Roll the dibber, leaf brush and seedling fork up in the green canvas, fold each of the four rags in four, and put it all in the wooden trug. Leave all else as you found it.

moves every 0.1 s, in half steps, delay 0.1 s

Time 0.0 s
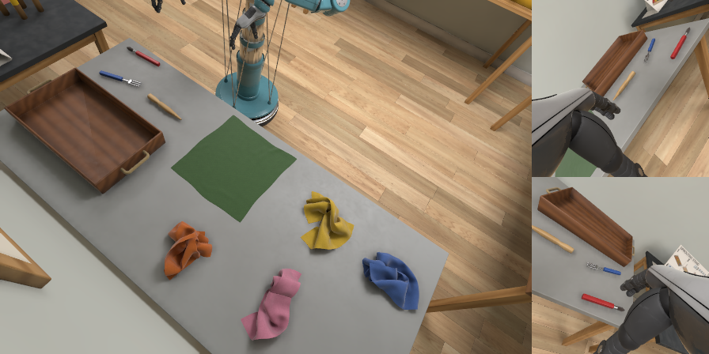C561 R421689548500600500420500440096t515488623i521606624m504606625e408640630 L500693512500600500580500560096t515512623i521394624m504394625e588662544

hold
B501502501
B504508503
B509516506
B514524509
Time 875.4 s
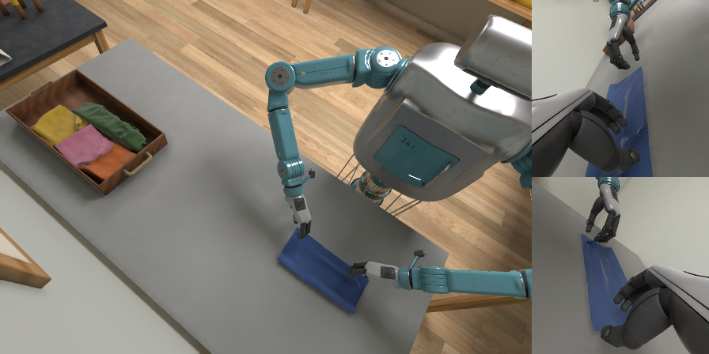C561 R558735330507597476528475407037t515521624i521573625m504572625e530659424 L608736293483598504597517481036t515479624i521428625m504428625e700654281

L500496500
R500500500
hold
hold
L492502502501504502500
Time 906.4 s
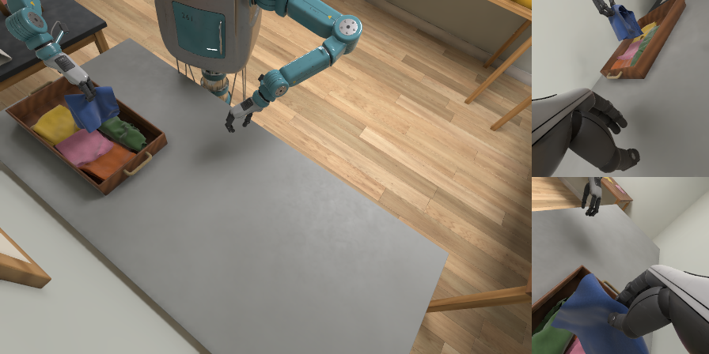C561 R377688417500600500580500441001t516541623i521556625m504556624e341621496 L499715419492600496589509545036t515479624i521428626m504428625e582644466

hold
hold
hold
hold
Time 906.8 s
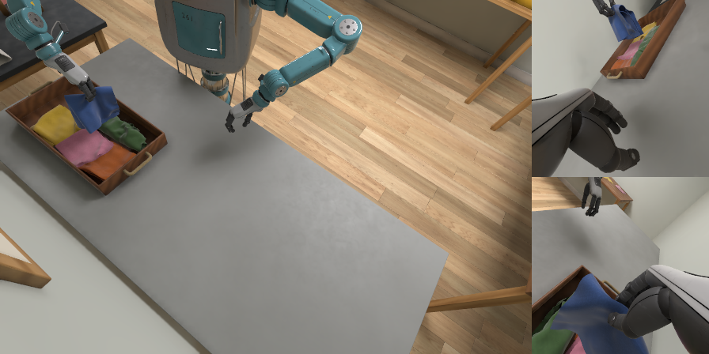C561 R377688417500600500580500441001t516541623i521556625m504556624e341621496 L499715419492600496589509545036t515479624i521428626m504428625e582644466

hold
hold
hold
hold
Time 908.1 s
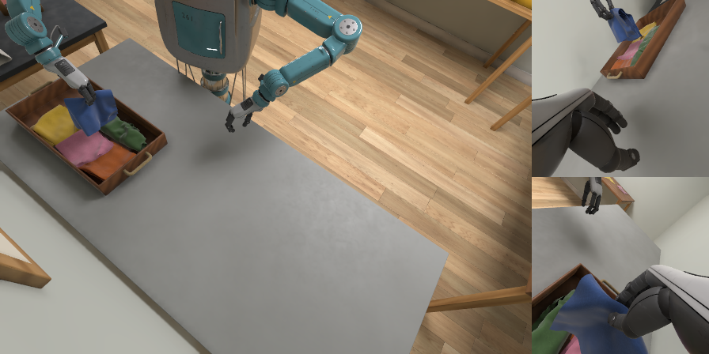C561 R378690413499600500582500443001t516541623i521556625m504556624e342623493 L499715419492600496589508545036t515479624i521428626m504428625e582644466

R498520458495492503500
R496520459494492502500
R492524460494492502500
R488524460495492503500
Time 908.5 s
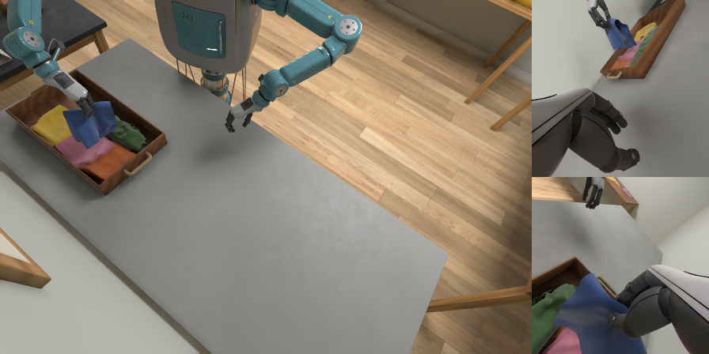C561 R377694404498600496585500448001t516541623i521556625m504556624e347628485 L499715419492600496589508545036t515479624i521428626m504428625e582644466

R484524458495494503500
R480524460
R484526472497498502500
R487524485496498501500
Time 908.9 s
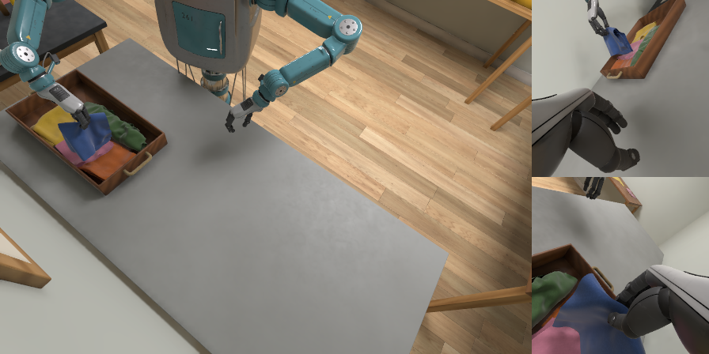C561 R374699396497600494587500451001t516541623i521556625m504556624e354635478 L499715419492600496589508545036t515479624i521428626m504428625e582644466

R484524498
R477522508497500499500
R471518515
R472514519497500499500
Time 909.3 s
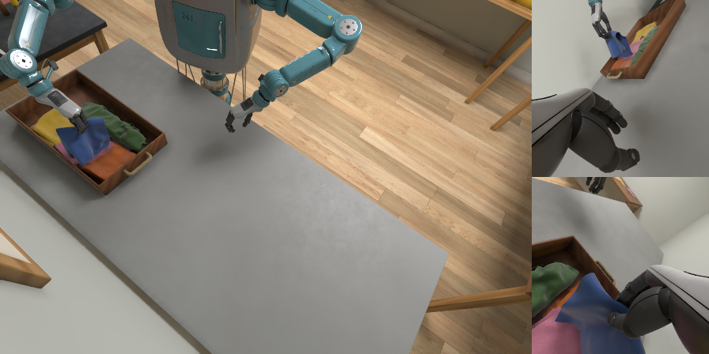C561 R370704396497600492588499452001t516541623i521556625m504556624e355639477 L499715419492600496589509545036t515479624i521428626m504428625e582644466

R471510522
R470508523498500497500
R468508521
R467506522499500498500
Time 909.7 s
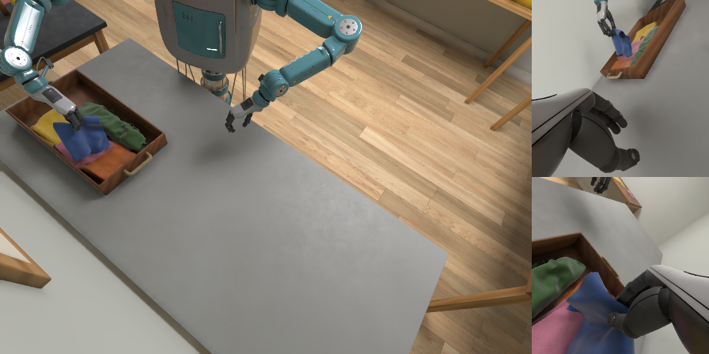C561 R364706400498599490588497452001t516541623i521557625m504556624e350641481 L499715419492600496589509545036t515479624i521428626m504428625e582644466

R470506523497500499500
R470506523
R470508520499500498500
R473510518498500497500
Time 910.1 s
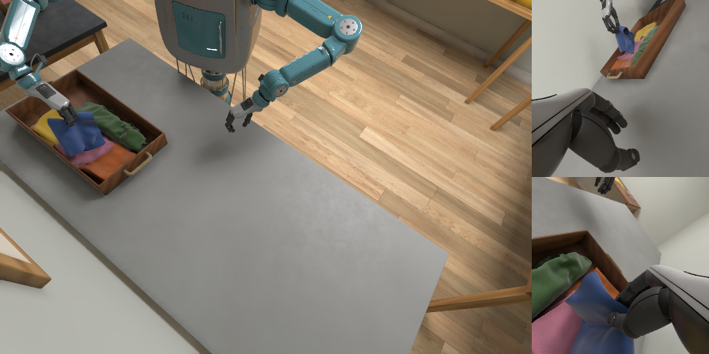C561 R357707405499599488588496452001t516541623i521557625m504556624e346641486 L499715419492600496589509545036t515479624i521428626m504428625e582644466

R478510517
R480510516499498498500
R481510515501498497500
R480512513499500496500
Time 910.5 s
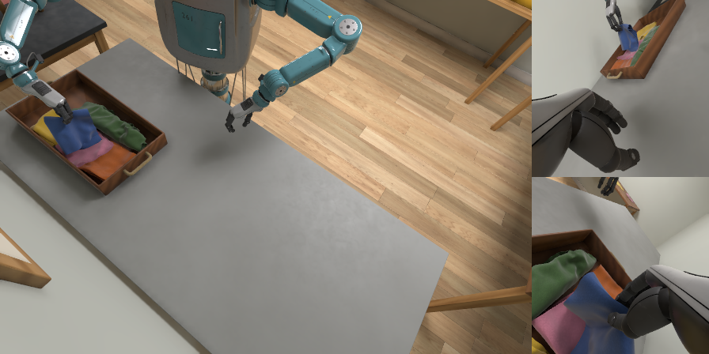C561 R353710408501599487588493453001t516541623i521557625m504556624e343643489 L499715419492600496589509545036t515479624i521428626m504428625e582644466

R482510512
R485510510
R492506506
hold
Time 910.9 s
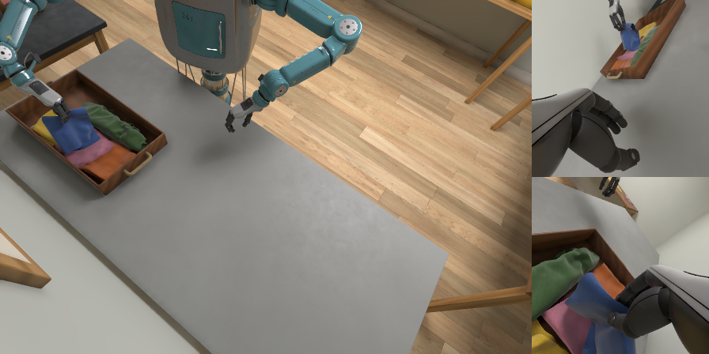C561 R349712411502599487588492452001t516541623i521557625m504556624e342645490 L499715419492600496589509545036t515479624i521428626m504428625e582644466

R500500500
hold
hold
hold
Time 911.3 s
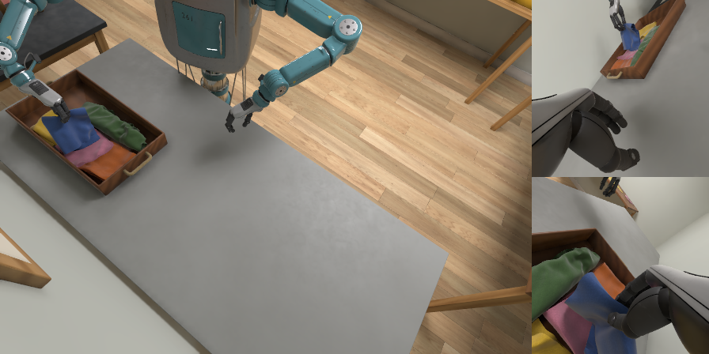C561 R349712411502599487588492452001t516541623i521557625m504556624e342645491 L499715419492600496589509545036t515479624i521428626m504428625e582644466

hold
hold
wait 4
R495496503499500498500
R488494508498500497500
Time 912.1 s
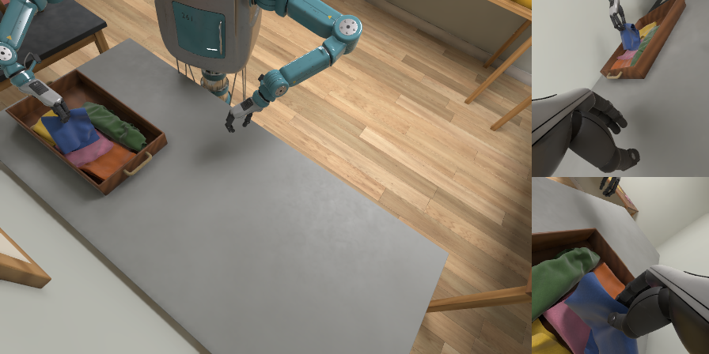C561 R349712411502599487588492452001t516541623i521557625m504556624e342645491 L499715419492600496589509545036t515479624i521428626m504428625e582644466

R483492511498498497500
R482494512498498497500
R480496513497500495500
R478498517495500496500
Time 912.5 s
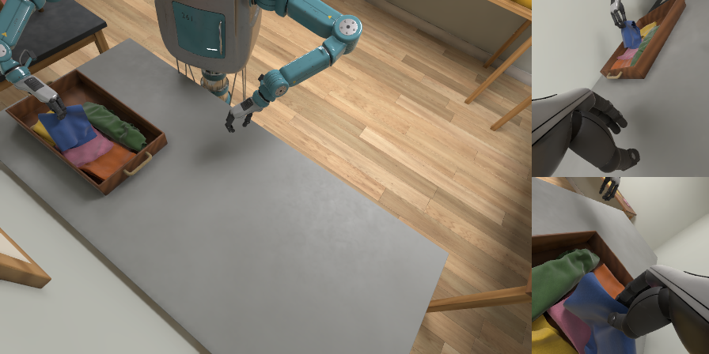C561 R346710413505599485588489453001t516541623i521557625m504556624e341646492 L499715419492600496589509545036t515479624i521428626m504428625e582644466

R478498517496500498500
R478500517498500497500
R480500516498502497500
R480500516498502497500
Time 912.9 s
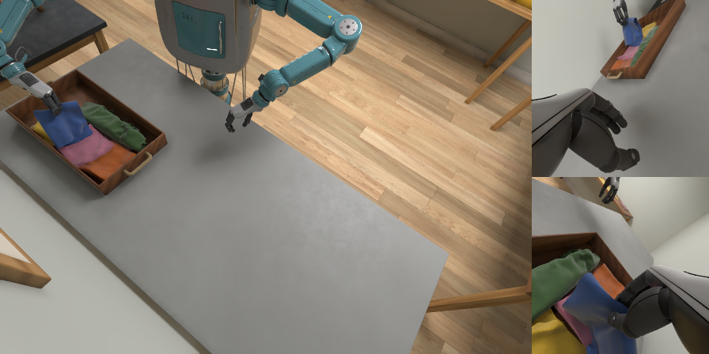C561 R341710416508598483587485453001t516541623i521557625m504556624e339646495 L499715419492600496589509545036t515479624i521428626m504428625e582644466

R483500514496500498500
R485500510498500497500
R492500506
hold
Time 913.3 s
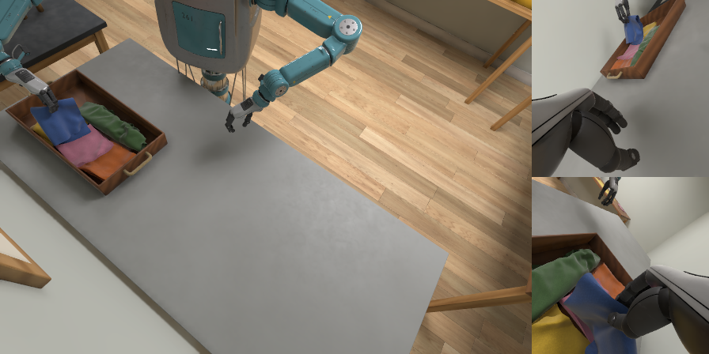C561 R338710419509598481586482453001t516541623i521557625m504556624e337647498 L499715419492600496589509545036t515479624i521428626m504428625e582644466

hold
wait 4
R495502503498500501500
R488506508
R485508513498502501500
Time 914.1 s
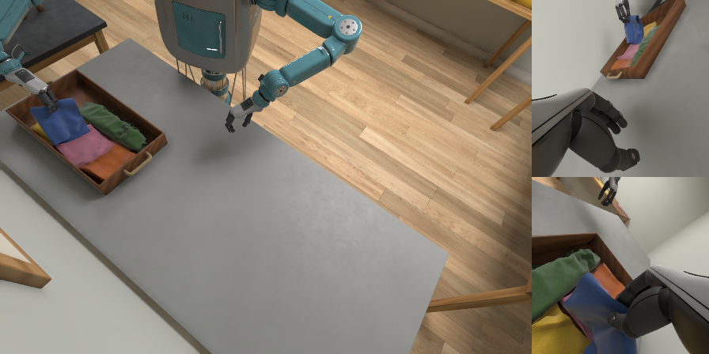C561 R338710419509598481587482453001t516541623i521557625m504556624e337647498 L499715419492600497589509545036t515479624i521428626m504428625e582644466

R483510514
R481510515
R478510515498502501500
R480510516
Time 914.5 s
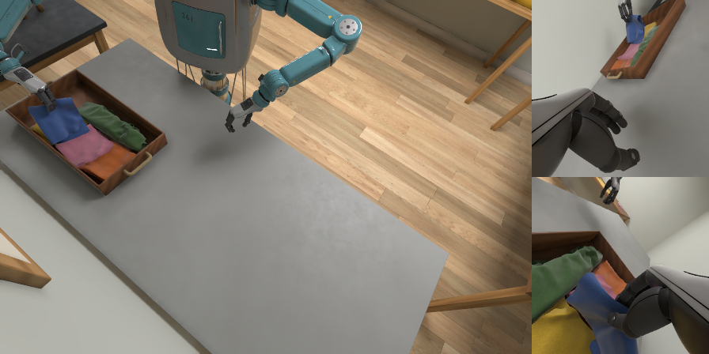C561 R334712422509598480586482452001t516541623i521557625m504556624e336648500 L499715419492600496589509545036t515479624i521428626m504428625e582644466

R478512517498500501500
R480510516498500501500
R481510515
R485508513498502501500
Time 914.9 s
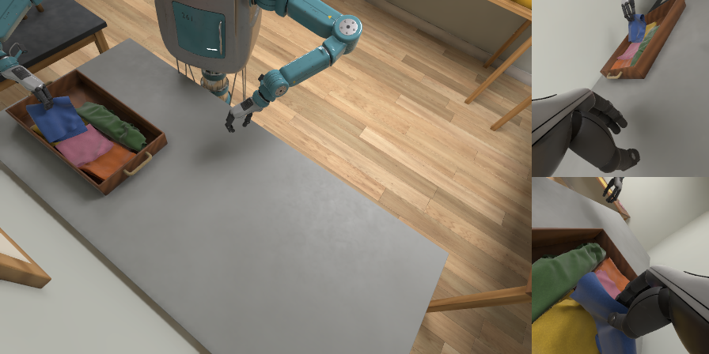C561 R329714425508597478586483452001t516541623i521557625m504556624e335650502 L499715419492600496589509545036t515479624i521428626m504428625e582644466

R487506509
R492504506
R498502501
hold
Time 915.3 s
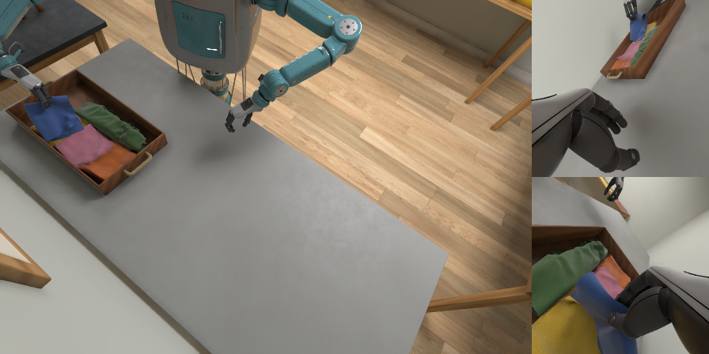C561 R327716427507597477586483451001t516541623i521557625m504556624e335650503 L499715419492600496589509545036t515479624i521428626m504428625e582644466

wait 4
R498502501
R495506503
R493508504499500503500
R493508504
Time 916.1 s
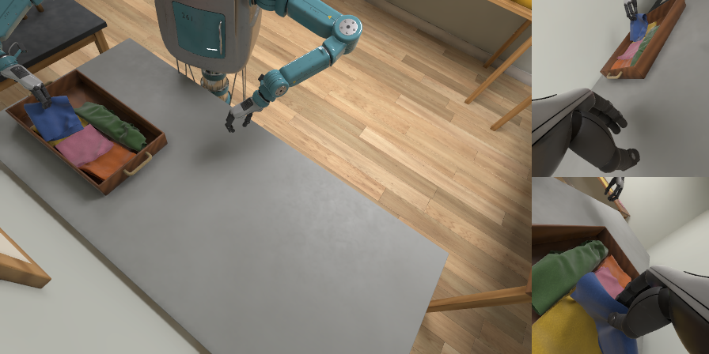C561 R326716427507597477586483451001t516541623i521557625m504556624e335651503 L499715419492600496589509545036t515479624i521428626m504428625e582644466

R493508507
R494510506
R493510504
R493510504
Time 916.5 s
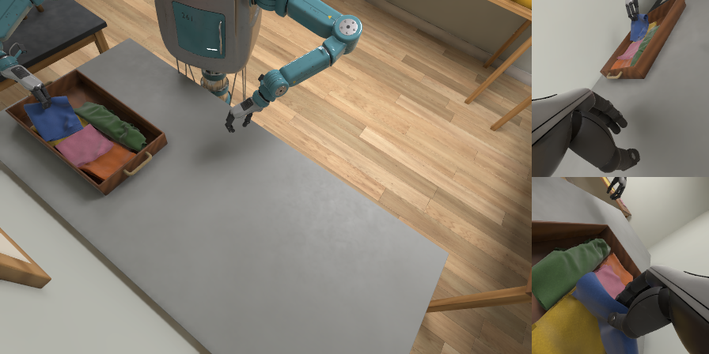C561 R325718428506597477586484451001t516541623i521557625m504556624e335652504 L499715419492600496589509545036t515479624i521428626m504428625e582644466

R493508504498500501500
R493508504
R493510504
R495510503501500502500
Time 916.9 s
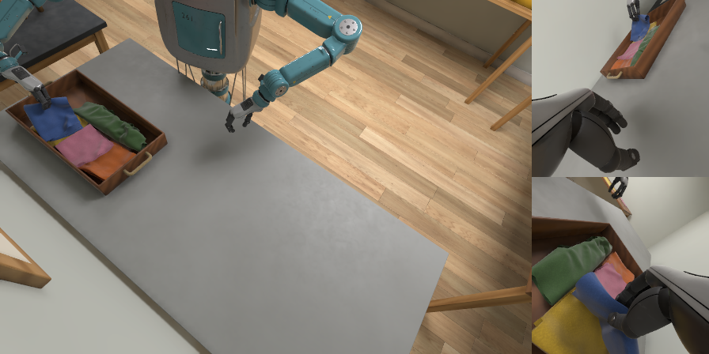C561 R324720429505597477586484452001t516541623i521557625m504556624e335653503 L499715419492600496589509545036t515479624i521428626m504428625e582644466

R495510503
R494508506
R494510506498500501500
R493510504
